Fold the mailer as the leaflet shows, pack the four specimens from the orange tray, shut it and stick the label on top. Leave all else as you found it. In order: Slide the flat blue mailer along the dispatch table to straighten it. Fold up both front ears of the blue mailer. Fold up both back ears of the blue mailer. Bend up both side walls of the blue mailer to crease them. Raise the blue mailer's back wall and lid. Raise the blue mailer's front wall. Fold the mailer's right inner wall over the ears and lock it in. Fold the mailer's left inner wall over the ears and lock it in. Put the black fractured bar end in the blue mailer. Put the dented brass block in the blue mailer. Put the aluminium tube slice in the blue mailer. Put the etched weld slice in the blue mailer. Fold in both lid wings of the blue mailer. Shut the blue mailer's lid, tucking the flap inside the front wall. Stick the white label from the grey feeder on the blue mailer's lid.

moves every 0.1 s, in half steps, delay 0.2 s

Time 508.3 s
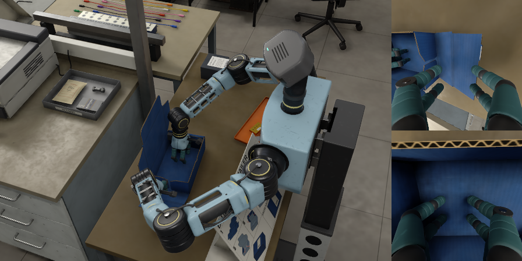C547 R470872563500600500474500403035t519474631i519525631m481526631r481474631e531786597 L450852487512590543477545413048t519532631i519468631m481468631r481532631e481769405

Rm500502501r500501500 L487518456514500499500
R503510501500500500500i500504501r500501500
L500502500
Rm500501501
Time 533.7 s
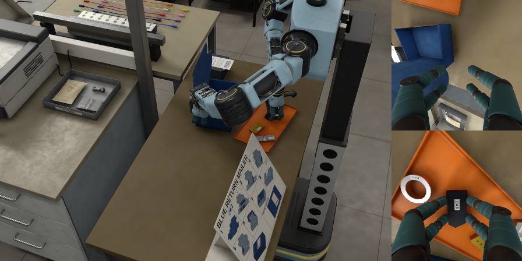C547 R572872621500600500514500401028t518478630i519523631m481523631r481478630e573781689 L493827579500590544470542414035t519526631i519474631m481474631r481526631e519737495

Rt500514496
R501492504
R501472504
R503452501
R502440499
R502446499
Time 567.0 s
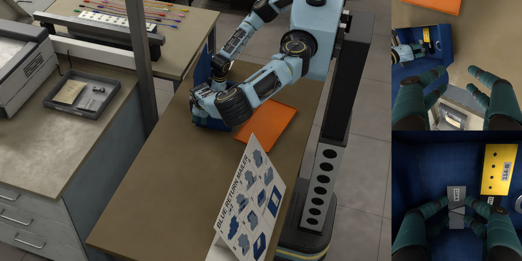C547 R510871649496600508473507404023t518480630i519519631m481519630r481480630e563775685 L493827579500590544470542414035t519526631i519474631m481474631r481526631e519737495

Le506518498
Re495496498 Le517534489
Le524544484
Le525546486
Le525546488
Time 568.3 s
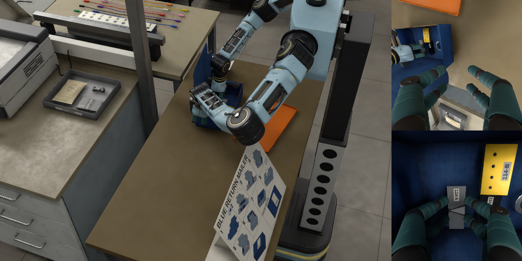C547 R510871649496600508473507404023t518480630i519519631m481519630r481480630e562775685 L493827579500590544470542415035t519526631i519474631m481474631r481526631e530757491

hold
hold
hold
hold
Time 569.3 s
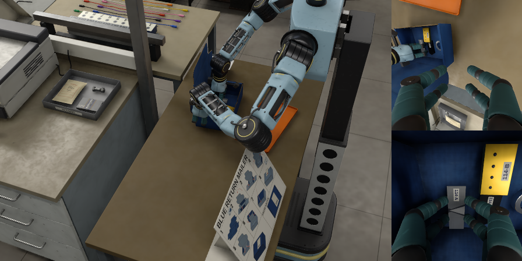C547 R510871649496600508473507404025t518478631i519520631m481520631r481478631e562775686 L493828579499589545469542415022t519520629i519482629m481482629r481518629e534763491

R517410472i500504500m500504500 L499500503503512507500r500509503
R521402470500498500500t500498500m500503500 L497502503504514509500
R522400480498496501500i500502500r500499500e499460537 L497502503504516511500
R523404521497488503500m500502500 L495502504503518512500
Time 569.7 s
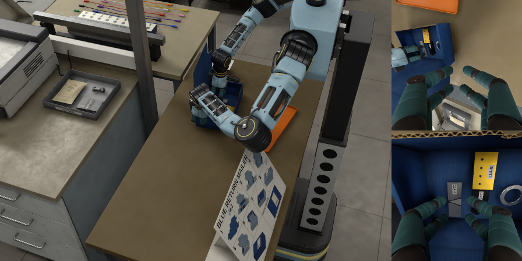C547 R511859646495600508473507404033t518475631i519524631m481524631r481475631e562770691 L492828579499589546462542418024t519521631i519481630m481481630r481519630e534763491

R524408566495476504500 L495502504503520512500
R525416613494464507500 L494502507505522513500
R527420640493454509500 L494504507506524515500
R525426645492448512500 L494504507506526515500
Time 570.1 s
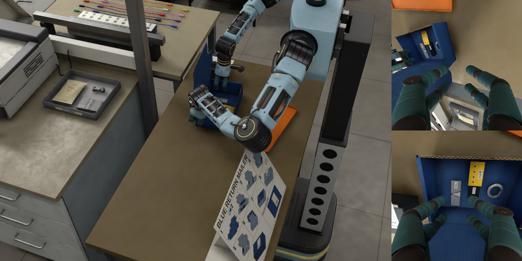C547 R515843650492600506482504402035t518474631i519526631m481526631r481474631e569761704 L491828580498588548451541423029t519523631i519478631m481478631r481523631e534764491

R521432636491444514500 L493504505507528517500
R515438619489440515500 L490506506508534520500
R507444605489436515500 L487508505510540524500
R498448593490430517500 L481510507512550530500
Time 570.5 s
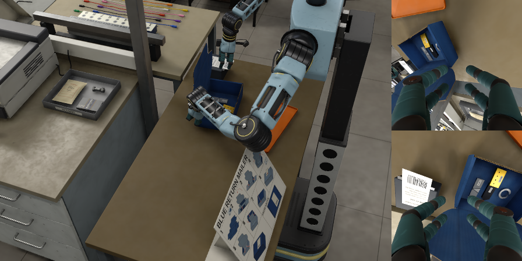C547 R518831674484599497512499401035t518474631i519526631m481526631r481474631e588749718 L490829581499586552436539434029t519523631i519478631m481478631r481523631e534764492

R493454586488426520500 L480512508514558535500
R487462572488424520500 L477512511515564537500
R483472554487424520500 L477512511515564539500
R473492524488424520500 L477510511515562539500
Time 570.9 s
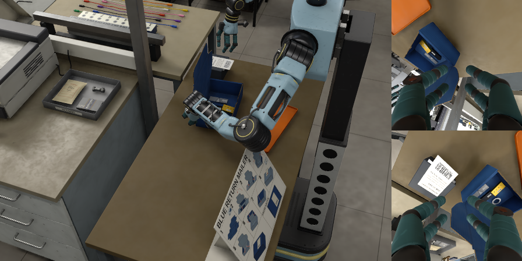C547 R518822689479596482550495414035t518474631i519526631m481526631r481474631e599744721 L487831583501581558414530459029t519523631i519478631m481478631r481523631e533766494

R464512495488426520500e458516491 L478512511515560537500
R452536461488426520500e433530481 L480512508514560535500
R449550441488430520500 L480510508513556533500
R462540448491450514500 L485506506510540524500
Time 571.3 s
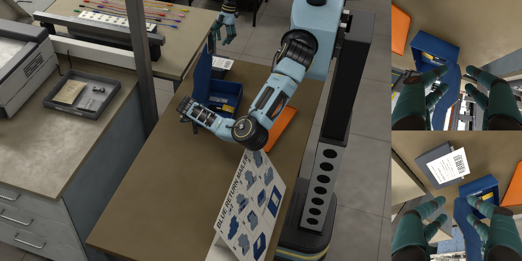C547 R512823691481591464586498448035t518474631i519526631m481526631r481474631e594746720 L482833585507576565400509500029t519523631i519478631m481478631r481523631e531770498

R481522469
L502500499500508506500
R505500496501498502500
hold
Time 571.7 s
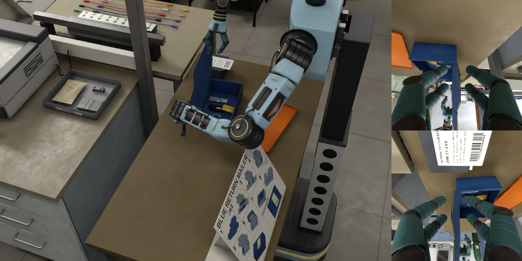C547 R506828685484589456595501468035t518474631i519526631m481526631r481474631e586750717 L480834586511574566402499518029t519523631i519478631m481478631r481523631e530772501

L502498499
R500496500 L500494500
R500482500e496482500 L500482500e500486504
R502466499e496466500 L502466499e501470504
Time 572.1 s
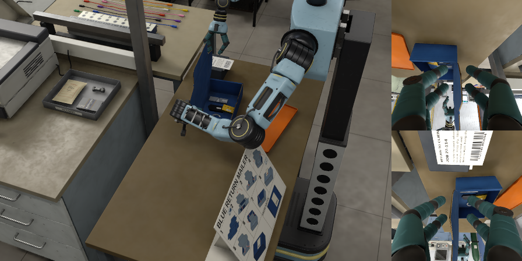C547 R507828685484589457595502468035t518474631i519526631m481526631r481474631e586750717 L480834586511575566402498518029t519523631i519478631m481478631r481523631e530772501

R504454499e496454500 L504454499e500458504
R504456499e497458497 L504456499e499458503
R504470499e497472497 L502470499e499472503
hold
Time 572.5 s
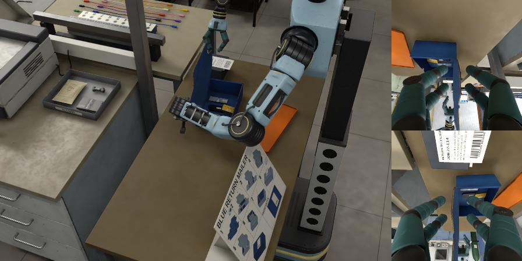C547 R507822685484589457595502468035t518474631i519526631m481526631r481474631e586744717 L480829586511575566402498518029t519523631i519478631m481478631r481523631e530766501

hold
L502498499
hold
R502496499
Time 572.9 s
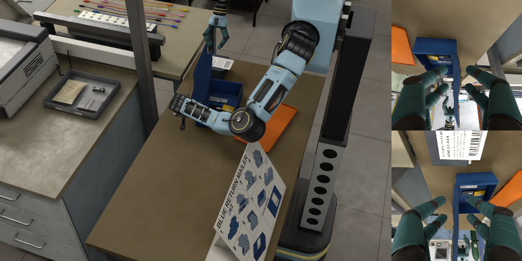C547 R507820685484589457595502468035t518474631i519526631m481526631r481474631e586742717 L480826586511575566402498518029t519523631i519478631m481478631r481523631e530764501

hold
R499500496500498500500t500504500i500495500m500495500r500504500 L502500506502500499500t500499500i500502500m500502500r500498500
R485508484500494496500 L499508524500504496500t500492498i500513496m500513496r500487496
R475518473499492492500t500504500r500504500 L497518542499506492500t500498500i500504499m500503499r500497499
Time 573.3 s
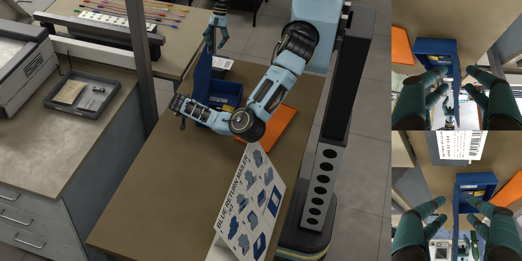C547 R507820685484589457595502468035t518474631i519526631m481526631r481474631e586742717 L480826586511575566402498518029t519523631i519478631m481478631r481523631e530764501

R474530467t500504500i500496500m500496500r500504500 L500528549t500489497i500517494m500517494r500483494
R482540466i500495499m500495499r500505499 L506534549t500501501i500496502m500496502r500503502
R492550469t500500501i500499500m500499500r500501500 L511542545499500498500i500495502r500504502
R499550475t500503499i500494498m500494498r500506498 L512542536
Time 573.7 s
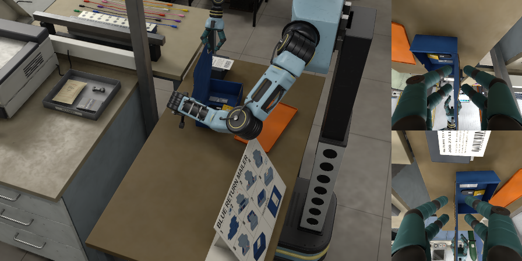C547 R503823681489589456596498472025t518479631i519520631m481521631r481479631e579745713 L480829593515574565402502521011t519516630i519488628m481488628r481513628e528768509

R502536484t500501501i500501501m500500501r500500501 L511530522
R503518490t500504499i500495499m500495499r500505499 L506514510m500498500
Rt500500501i500502501m500502501r500498501
Rt500499500
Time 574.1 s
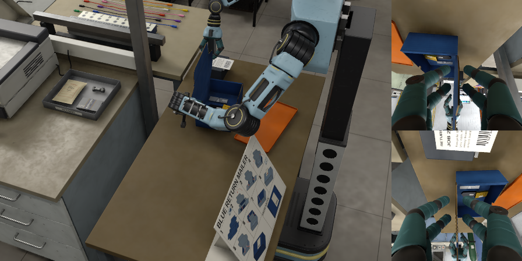C547 R502831677489589456596498472020t518481631i519517630m481517630r481482630e577749711 L481836598516574565402503521022t519519631i519481631m481481631r481519631e527771514

hold
Rt500503500i500499501m500499501r500501501 Lt500498500i500503500m500502500r500497500
Rt500505500i500496500m500496500r500504500 Lt500495500i500505500m500505500r500495500
Rt500505500m500495500 Li500505500r500495500
Rt500505500i500495500m500495500r500505500 Lt500495500i500505500m500505500r500495500
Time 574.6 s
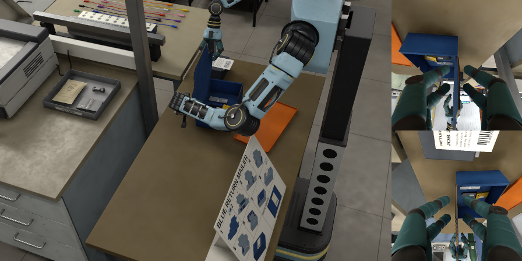C547 R502831677489589456596498472017t518483631i519517631m481517631r481482631e577749711 L481836598516574565402503521019t519517631i519482631m481482631r481517631e527771514

Rt500505500i500495500m500495500r500505500 Lt500495500i500505500m500505500r500495500
Rt500505500i500495500m500495500 Lt500495500i500505500m500505500r500495500
Rt500505500i500495500m500495500r500505500 Lt500495500i500505500m500505500r500495500
Rt500505500i500495500m500495500r500505500 Lt500495500i500505500m500505500r500495500
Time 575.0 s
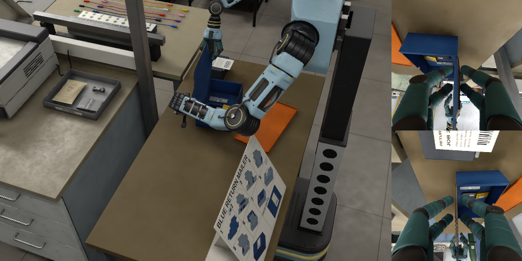C547 R502831677489589456596498472006t518489631i519512631m481512631r481488631e577749711 L481836598516574565402503521007t519511631i519488631m481488631r481512631e527771514

Rt500505500i500495500m500495500r500505500 Lt500495500i500505500m500505500r500495500
Rt500501500i500499500m500500499r500505500 Lt500501500i500505500m500505500r500495500
Rt500503499i500497499m500497499r500502500 Lt500496498i500505497m500506497r500494497
Rt500508496i500488494m500488494r500510495 Lt500491495i500513493m500514493r500486493
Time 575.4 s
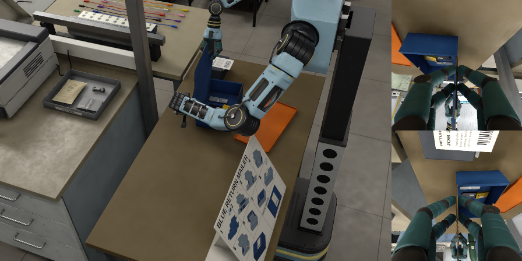C547 R502831677489589456596498472000t518492632i519509632m481509632r481492631e577749711 L481836598516574565402502521000t519508632i519492631m481491632r481508632e527771514

Rt500514493i500480489m500479490r500517490 Lt500485492i500519488m500520488r500479487
Rt500515492i500477487m500477487r500520488 Li500519489m500521488r500479487
hold
Li500518490
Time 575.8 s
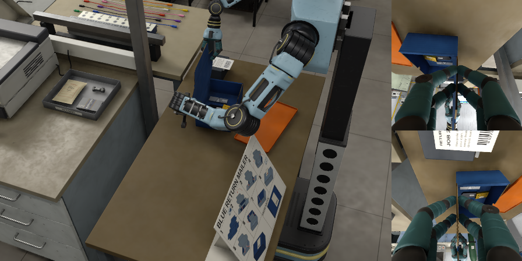C547 R502831677489589456596498472000t518494631i519507631m481508631r481494630e577749711 L481836598516574565402503521000t519504629i519496629m481493631r481506631e527771514

hold
R502498499
hold
R507498497500514500500 L510498498501488502500
R515498494501534502500 L522500496501470504500
R522498491503550501500e537482524 L533500496501456504500i500519489
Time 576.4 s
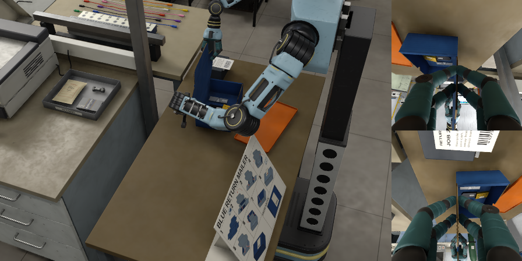C547 R502831677487589456595498468000t518494631i519507631m481508631r481494630e577749711 L482836598513575565401502517000t519504629i519496630m481493631r481506631e528771513

R527498487501558504500e540480525 L540500497501448504500
R525498486501560502500 L539500502503446503500
R522498485499562503500 L538500504503444501500
R518498484500562500500 L538500509503442501500
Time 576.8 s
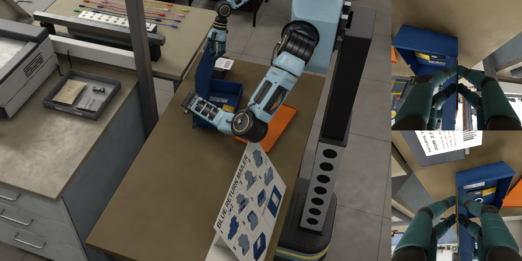C547 R506831675474589463582500443000t518493631i519507631m481508631r481495630e584746715 L486836598494575566400500491000t519505629i519495630m481493631r481506631e535771504

R517498483500562500500 L539498512502442499500
R516498481498562501500 L539498517503440501500
R515498479498562501500 L536498520503438501500
R513498478498562501500 L532500522503438503500
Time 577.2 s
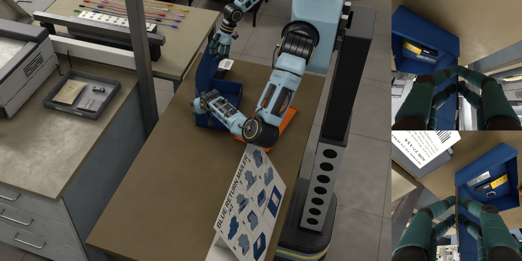C547 R508831673461589476554501416000t518493631i519507631m481508631r481494630e589745717 L492836600470575559411500455000t519504629i519495630m481494630r481507631e544775502

R510500477499562503500 L530500522503438503500
R509500475500562504500 L529500525502436506500
R509500475500562504500 L529502525502436506500e621552599
R509502473500564506500 L528504528503436507500e621540611
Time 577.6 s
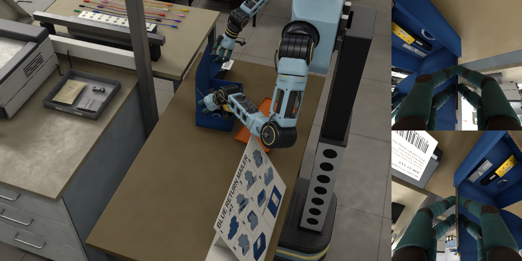C547 R510832670455589489525501403000t518493631i519507631m481507630r481494630e590749716 L496836603453574548429500430000t519503628i519495630m481494630r481508631e562785511

R509502473499564509500 L528504528504436509500
R511504472500564515500 L529508529507436512500
R511506474499562520500 L528510528508438516500
R520512475502552527500 L530518522512448525500
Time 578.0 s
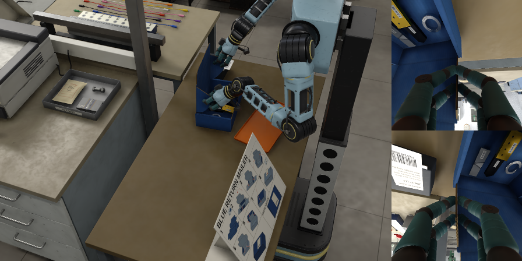C547 R511832665449586508485500401000t518493631i519507631m481507630r481494630e589756712 L500837607433570526463500407000t519504628i519494630m481494630r481507631e581791529

R528520478504538537500 L534526515514462535500
R538528481508524548500 L537538507516478547500e526492518
R544536485511512556500 L539546500517490554500r500479488e493502492
R545542489515502559500e540544471 L536552494515500559500
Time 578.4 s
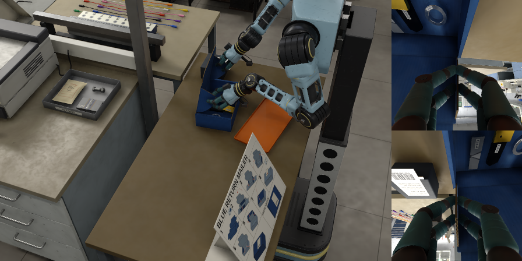C547 R516835662435572523464497407000t518493631i519507631m481507631r481494630e592765707 L505841609416552515485503401000t519504628i519494630m481494630r481507631e591789540

R541544490518494557500 L529554493513508559500
R531534492515492544500 L519542493510512548500
R517518493510494526500 L510524494
hold
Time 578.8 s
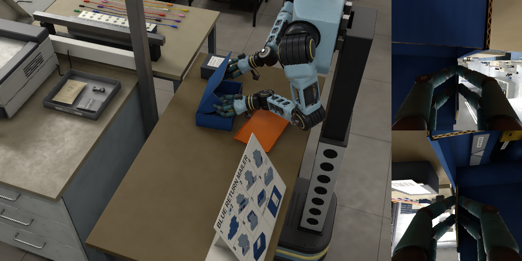C547 R521841661418550527467496406000t518494631i519507631m481507630r481494630e598772702 L509848608405526519481505402000t519504628i519494630m481494630r481507631e584791538

L503504497500502504500
R503498497
Rt500515492m500479489
hold
